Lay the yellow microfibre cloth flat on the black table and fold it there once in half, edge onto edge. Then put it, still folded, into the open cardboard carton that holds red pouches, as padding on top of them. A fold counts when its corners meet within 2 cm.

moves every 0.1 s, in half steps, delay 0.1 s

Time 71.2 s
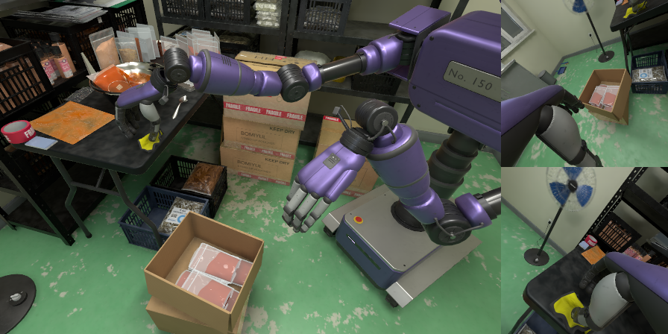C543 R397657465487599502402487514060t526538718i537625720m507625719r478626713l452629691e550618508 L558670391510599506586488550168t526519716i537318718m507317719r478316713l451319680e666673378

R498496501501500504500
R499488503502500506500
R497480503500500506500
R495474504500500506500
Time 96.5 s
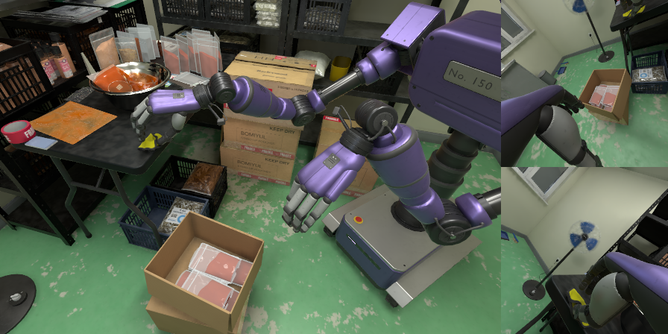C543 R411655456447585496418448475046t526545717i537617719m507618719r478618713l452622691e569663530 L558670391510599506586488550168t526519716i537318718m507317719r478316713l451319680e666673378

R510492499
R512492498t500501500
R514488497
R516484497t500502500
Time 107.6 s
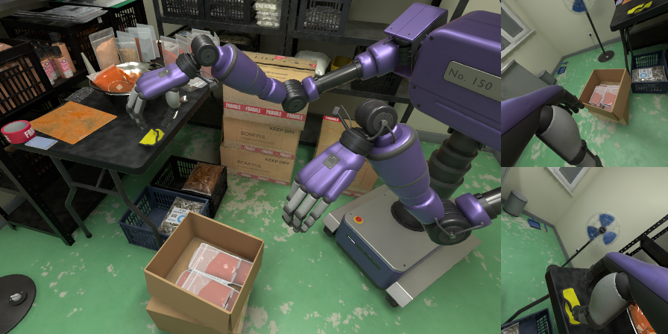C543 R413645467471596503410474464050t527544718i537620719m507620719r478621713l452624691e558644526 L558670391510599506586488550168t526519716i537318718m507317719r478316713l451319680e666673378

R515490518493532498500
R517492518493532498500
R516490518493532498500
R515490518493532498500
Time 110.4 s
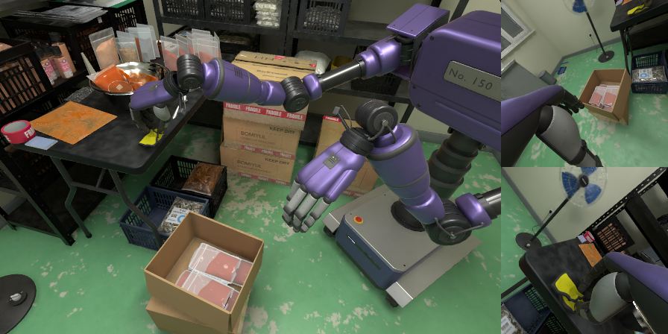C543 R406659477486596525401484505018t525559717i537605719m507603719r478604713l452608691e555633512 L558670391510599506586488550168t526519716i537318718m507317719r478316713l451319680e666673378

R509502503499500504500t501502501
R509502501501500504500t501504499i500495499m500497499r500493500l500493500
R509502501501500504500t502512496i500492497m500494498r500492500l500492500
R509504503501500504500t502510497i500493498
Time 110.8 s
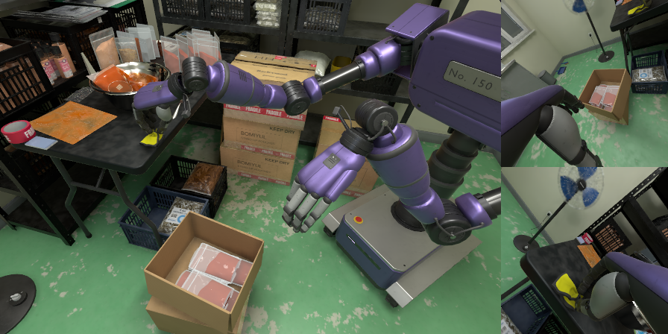C543 R408659477481595525402480505009t526565717i537600719m507601719r478600713l451603691e556638514 L558670391510599506586488550168t526519716i537318718m507317719r478316713l451319680e666673378

R509500503500500506500t501503499i500497500m500497500
R507498502t500498501i500499501m500500501
R504500501501502502500t500497501r500499500l500499500
R503498501t500497501r500498500l500498500
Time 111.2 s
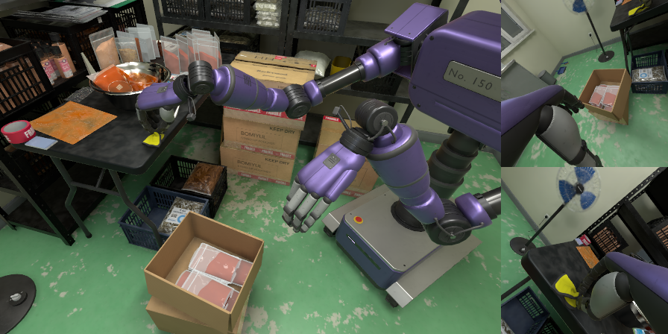C543 R409659477477594525403475505003t527569716i537598719m507597718r478596713l451599691e558642515 L558670391510599506586488550168t526519716i537318718m507317719r478316713l451319680e666673378

Rt500497501m500499500
hold
Rt500497501i500501500r500499500
Rt500496501
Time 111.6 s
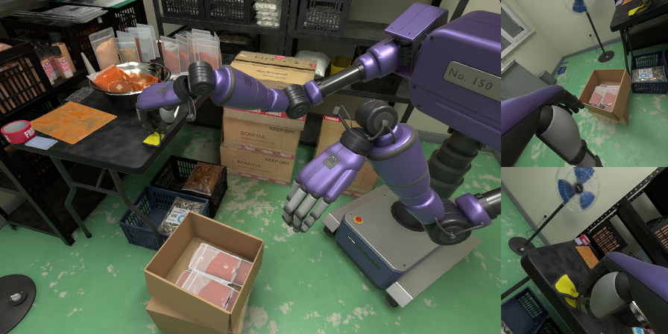C543 R409659477477594525403475505003t526568716i537598719m507597719r478594713l451597691e558642515 L558670391510599506586488550168t526519716i537318718m507317719r478316713l451319680e666673378

Rl500499500
hold
Rt500497501m500501500
R503500501499500504500t500493501i500504500m500506501r500506500l500506501
R504500501501500510500t500485502i500512501m500514501r500511499l500511500
R505500503501500515500t500482501i500516500m500515500r500519500l500516500
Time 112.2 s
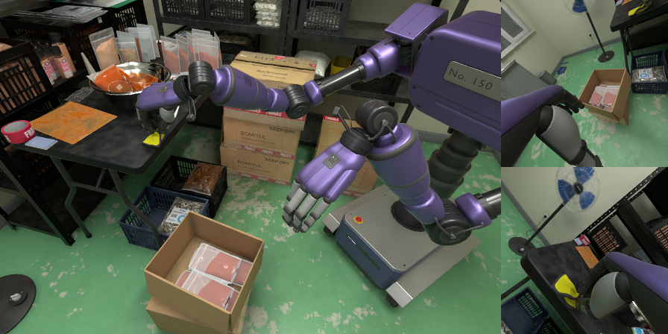C543 R409659477475594525404473505011t526564716i537602719m507601719r478597713l451600692e559644516 L558670391510599506586488550168t526519716i537318718m507317719r478316713l451319680e666673378

R507500502502500518500t501483501i500513500m500514500r500513500l501511500
R507502502501500521500t501485501r500513501l501513500
R506504500500500519500t501487501r500507500l500510500e515530514
R504504501503500514500t502488502
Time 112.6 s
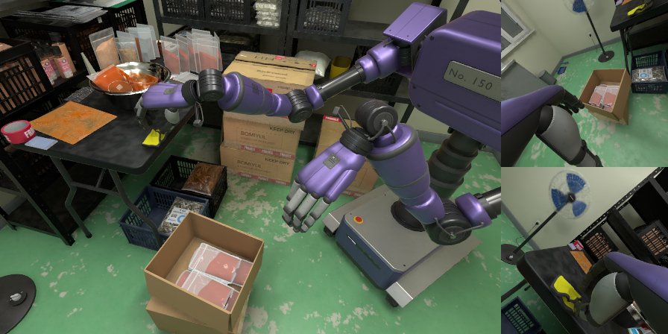C543 R409657477461589526409459505040t525551716i537617720m507617719r478616713l452618691e564654522 L558670391510599506586488550168t526519716i537318718m507317719r478316713l451319680e666673378

R503502501503500508500t503489502
R501494502t503489502
R501486504
R504478505t502493502
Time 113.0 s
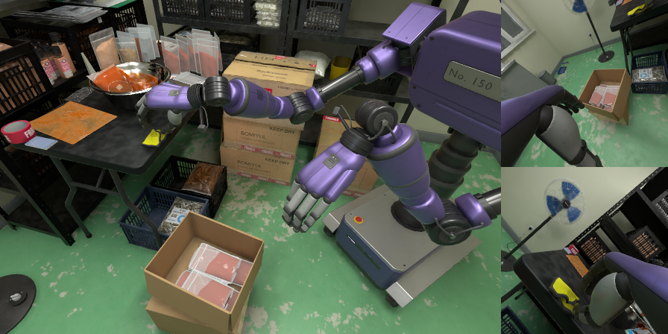C543 R409655477457586527411454504048t527543717i537617720m507618719r478618713l452622691e564654523 L558670391510599506586488550168t526519716i537318718m507317719r478316713l451319680e666673378

R504472505498500501500
R506468504t499503500
R509468503495500497500t499507499
R522470501488498489500t499507499
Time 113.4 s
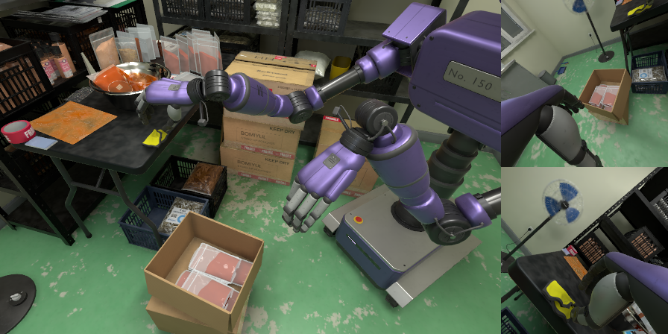C543 R410650478457586525411454505051t527540719i537617720m507618719r478618713l452622691e563653523 L558670391510599506586488550168t526519716i537318718m507317719r478316713l451319680e666673378

R532468502482496485500
R539468502477496482500
R539470502477496480500
R532476502482496483500
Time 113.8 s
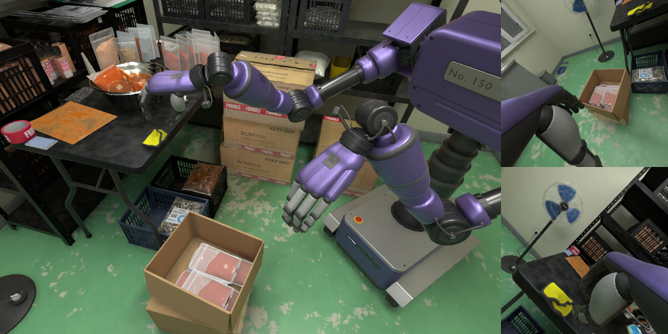C543 R417644477465593511407465508046t527545718i537617720m507618719r478618713l452622691e562652523 L558670391510599506586488550168t526519716i537318718m507317719r478316713l451319680e666673379

R524482502487498487500
R513490500493500492500
hold
R503498501
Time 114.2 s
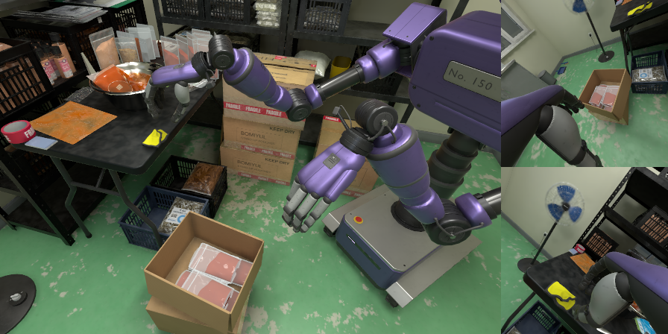C543 R421641476472596502404472508046t527545718i537617720m507618719r478618713l452622691e561650522 L558670391510599506586488550168t526519716i537318718m507317719r478316713l451319680e666673378

hold
R503498501501500502500t499497500i500504500m500504500r500505500l500504500
R503506495501502504500t499493500i500508500m500507500r500508500l500507500
R502516489499504504500
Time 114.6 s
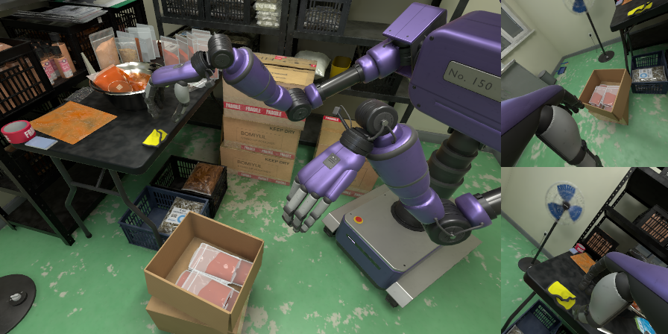C543 R422641476472596502404472509050t526544718i537620720m507620719r478621713l452625691e562651522 L558670391510599506586488550168t526519716i537318718m507317719r478316713l451319680e666673378

R504526482501506508500
R505534477501508510500m500501500
R504540473500508513500e521528487
R504538473500508513500e519526487
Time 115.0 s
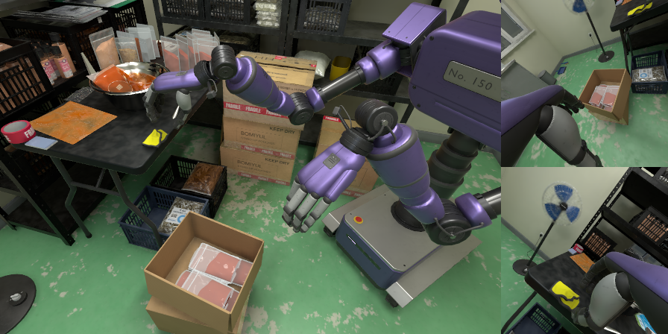C543 R422648472466594504407466514060t526538718i537625720m507625719r478626713l452629691e566657521 L558670391510599506586488550168t526519716i537318718m507317719r478316713l451319680e666673378

R505538477501508510500
R503536478501506510500
R503532484
R504526492501502502500
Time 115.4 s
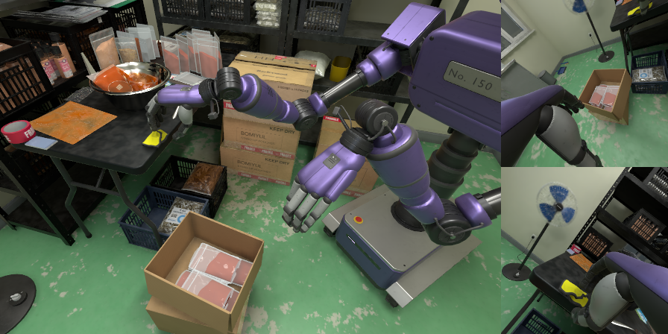C543 R421656467459591507411458518061t526538718i537625720m507625719r478626713l452629691e571663519 L558670391510599506586488550168t526519716i537318718m507317719r478316713l451319680e666673378

R502518499
R503514501
R503512503
R503510503
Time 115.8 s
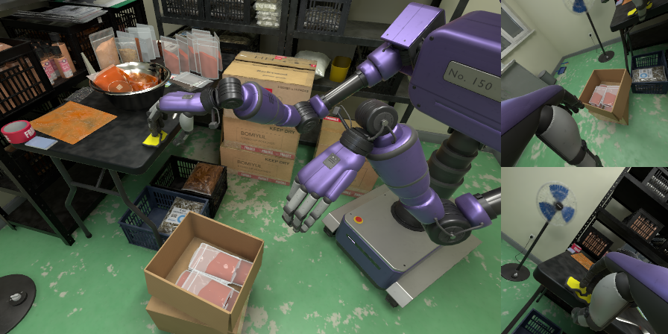C543 R422661467458591507411458519061t526538718i537625720m507625719r478626713l452629691e572665519 L558670391510599506586488550168t526519716i537318718m507317719r478316713l451319680e666673378

R505510503
R505512503
R505510503
R503506501
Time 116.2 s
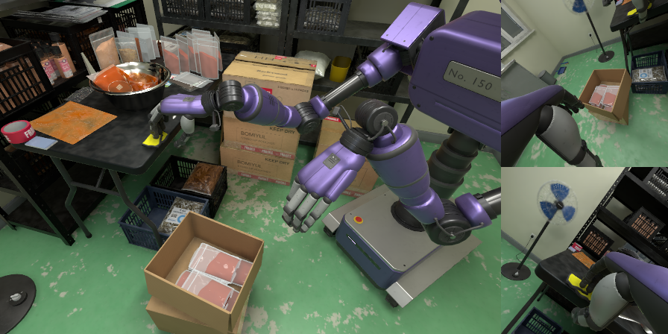C543 R422664467458591507411458519061t526538718i537625720m507625719r478626713l452629691e573667520 L558670391510599506586488550168t526519716i537318718m507317719r478316713l451319680e666673378

hold
Ri500499500
hold
R503502501
Rm500499500
hold
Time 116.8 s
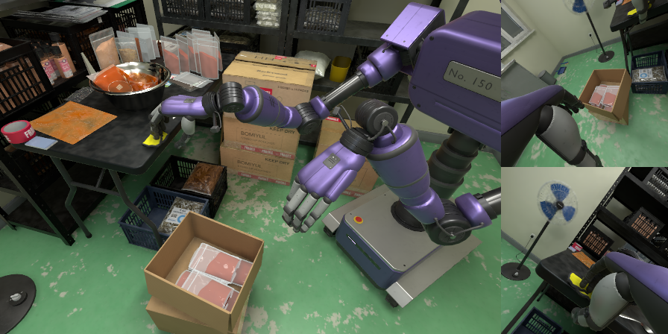C543 R422664467458590507412457519061t526538718i537626720m507626719r478626713l452629691e574667520 L558670391510599506586488550168t526519716i537318718m507317719r478316713l451319680e666673378

R501502502
Rm500498500
Ri499498500
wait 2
Ri500499499
Rm500498499
R501502502
R496502501
R492502503i501500500m500498500
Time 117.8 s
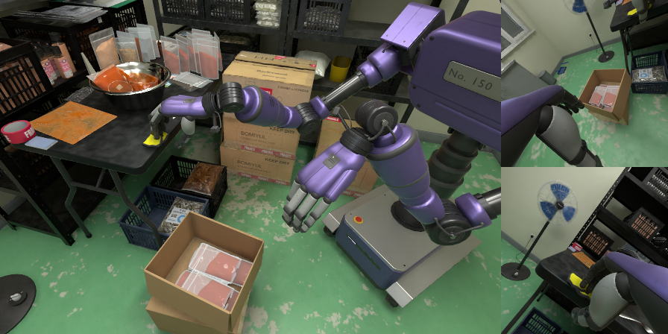C543 R422664467458590507412457519060t526538718i536624719m507625718r478626713l452629691e573667520 L558670391510599506586488550168t526519716i537318718m507317719r478316713l451319680e666673378

R491502503
R491502503
R491502503
R491502503m500501502
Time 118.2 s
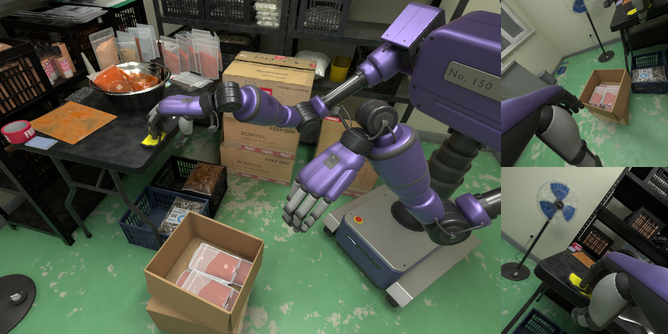C543 R420664467458591508411457519059t526538718i537624719m507623718r478626713l452629691e572665520 L558670391510599506586488550168t526519716i537318718m507317719r478316713l451319680e666673378

R492502503i500501501
R494502502m500501501
Rm500501501
R499504503m500501500
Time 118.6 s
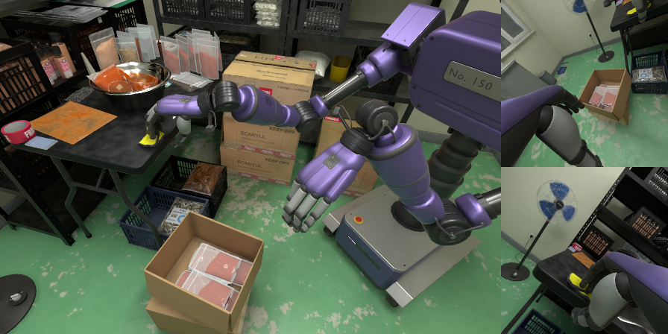C543 R418664467458590508412457519060t526538718i537625720m507624720r478626713l452629691e572664519 L558670391510599506586488550168t526519716i537318718m507317719r478316713l451319680e666673378

Ri499500500m500501500
Rm500501500
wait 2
R501498502
R501492502
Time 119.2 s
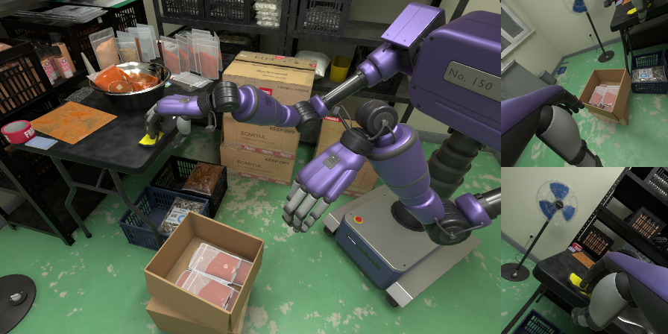C543 R418664468458590507412457519061t526538718i536625720m507625719r478626713l452629691e572665519 L558670391510599506586488550168t526519716i537318718m507317719r478316713l451319680e666673378

R501482502
R503474501
R503468501i501500500
R503468501
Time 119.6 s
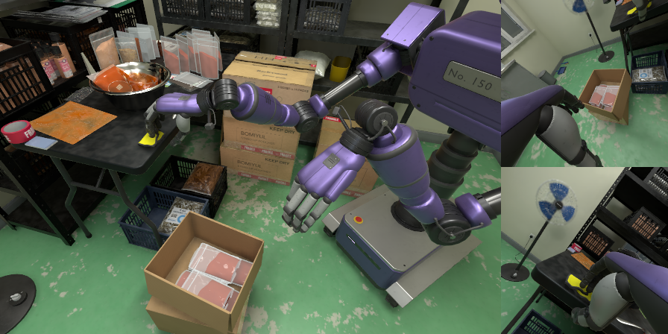C543 R418660468458591507411458519061t526538718i536625720m507626719r478626713l452629691e570663519 L558670391510599506586488550168t526519716i537318718m507317719r478316713l451319680e666673378

R502468506499498498500
R501464510500496494500
R504454520499492490500
R506448525498490488500
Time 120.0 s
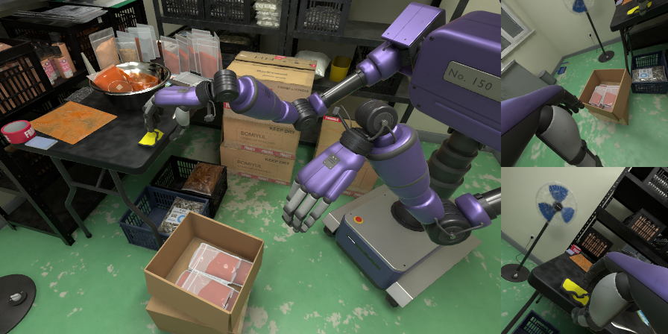C543 R418653469461592506410460517061t526538718i537625720m507626719r478626713l452629691e567658519 L558670391510599506586488550168t526519716i537318718m507317719r478316713l451319680e666673378

R505450528497490486500e469454508
R505452526499490485500
R505462521500492487500
R504474513
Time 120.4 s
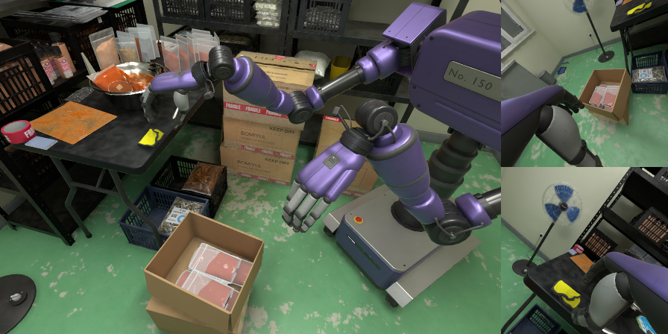C543 R420643474470595503405470510061t526538718i537625720m507626719r478626713l452629691e561650522 L558670391510599506586488550168t526519716i537318718m507317719r478316713l451319680e666673378

R503488508499498498500
R501496504
hold
hold
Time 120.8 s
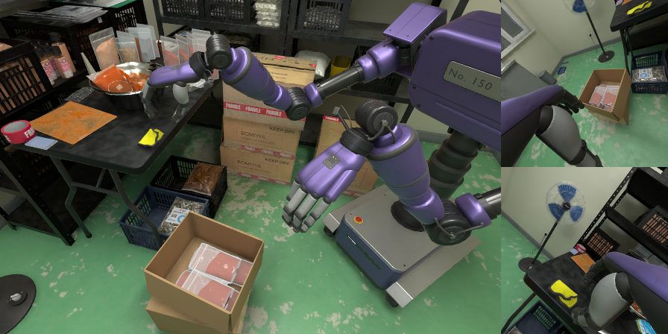C543 R420641476473596502404472508061t526538718i537625720m507626719r478626713l452629691e561649522 L558670391510599506586488550168t526519716i537318718m507317719r478316713l451319680e666673378

R503506501501500502500t500505500i500495500m500495500r500496500l500497500
R503518501503500503500t500506500i500494500r500495500l500496500
R501530502506498504500t500505500i500494500m500494500r500495500l500495500
R501536502506496504500t500505500i500495500m500495500r500495500l500495500
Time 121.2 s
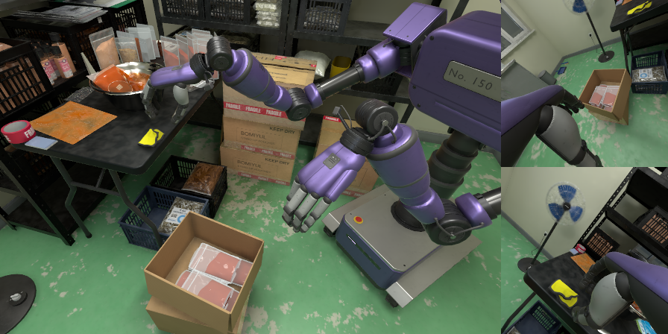C543 R420644476471596504405471507051t526543718i537620720m507621719r478622713l452626691e562652524 L558670391510599506586488550168t526519716i537318718m507317719r478316713l451319680e666673379

R503540501506496506500t500502499i500498499m500499499r500496500l500495500
R504540501506496506500t501509498i499494499m500498499
R504536499506498504500t500502500i500498500m500499500
R503530501505498503500t500505500i500496500m500497500
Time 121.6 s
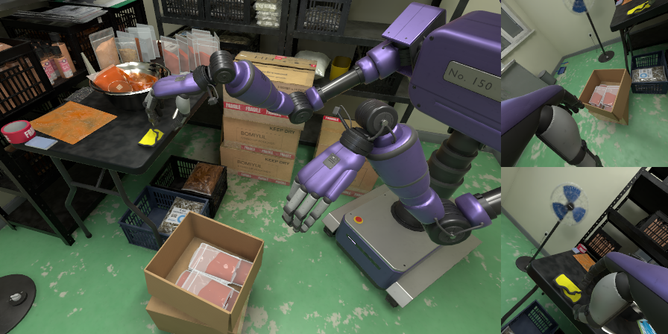C543 R420653476467594508406467503039t527550717i537614719m507617719r478617713l452620691e566658527 L558670391510599506586488550168t526519716i537318718m507317719r478316713l451319680e666673378

R503522501t500509498i500496499m500496499
R501518502t500497500i500503500m500500501
R501514502t500494501m500501501
R503514501i500504501
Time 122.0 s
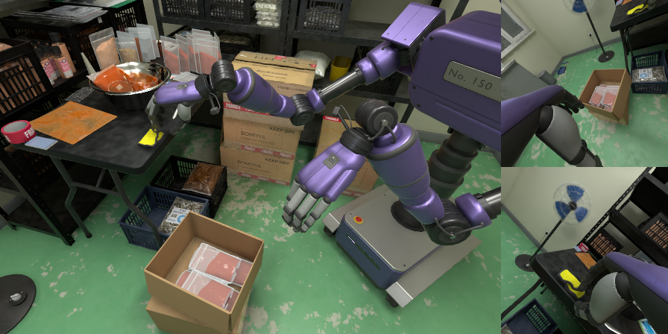C543 R420658476466594509406466502036t527552716i537614719m507615719r478617713l452620691e568660528 L558670391510599506586488550168t526519716i537318718m507317719r478316713l451319680e666673378

R503514501m500501500
R502514499
R504512499499500503500
R506508500500500506500t500503500i500497500m500497500r500497500l500497500
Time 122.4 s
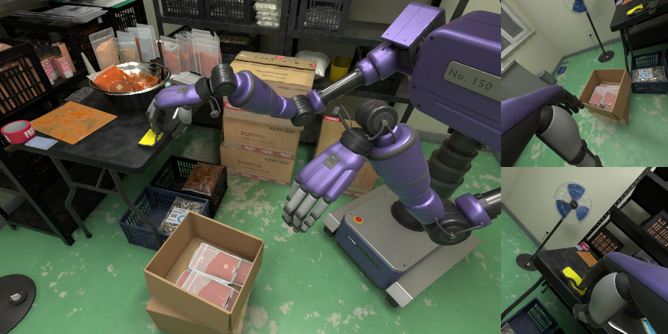C543 R420662476466594509406466502042t526548717i537616720m507616719r478617713l452620691e569662528 L558670391510599506586488550168t526519716i537318718m507317719r478316713l451319680e666673378

R510508499501500515500t500504499i500497499m500498499r500493500l500494500
R514512497501500523500t500502501i500497500m500498500r500498500l500498500
R518514498501500529500t500503499i500497499r500495500l500496500
R518514498500500532500t500501500i500497500m500497500r500497500l500495500
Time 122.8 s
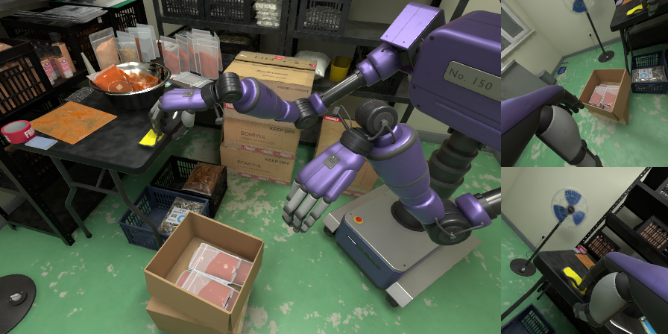C543 R421663476453588509412453502037t527551718i537615720m507614719r478613713l452616691e577672533 L558670391510599506586488550168t526519716i537318718m507317719r478316713l451319680e666673378

R516512497499500530500t500504500i500495500m500495500r500495500e544544519
R513510496501500529500t499502501m500495500r500497500e539536514
R511508496501500529500t500503501i500494500m500495500
R511510496501500527500t500501500i500498500m500499500r500497500l500497500
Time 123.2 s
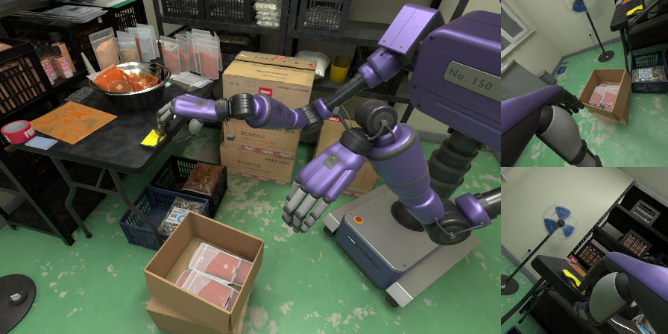C543 R423665475434574510425434502028t526555718i537610720m507609719r478607713l452611691e588682539 L558670391510599506586488550168t526519716i537318718m507317719r478316713l451319680e666673379

R509508497501500527500t501508498i500495499m500498499r500495500l500495500
R508508497502500525500t500501500i500498500m500499500r500499500l500499500
R506504500501500516500t500504499i500496499m500498500r500497500l500497500
R503500501t499500501i500497500m500498501r500497500l500495500
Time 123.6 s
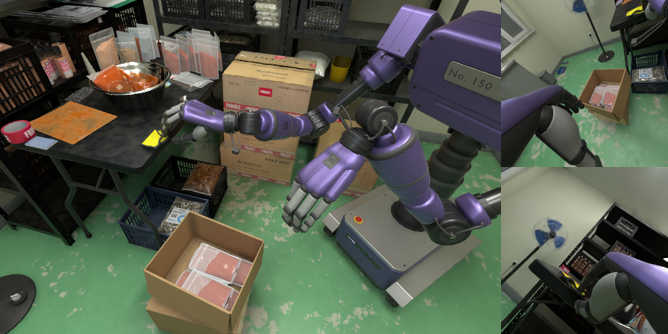C543 R424666474421560510439420501022t527559717i537607720m507606719r478604713l452608691e596688540 L558670391510599506586488550168t526519716i537318718m507317719r478316713l451319680e666673378

R498494501501500489500t499503501i500494500m500495500r500495500
R496488501499500479500t500503501m500495500
R494484502499500471500t500505500i500499500m500494500r500498500
R494484502500500468500t500505499i500495499m500499500r500497500l500497500
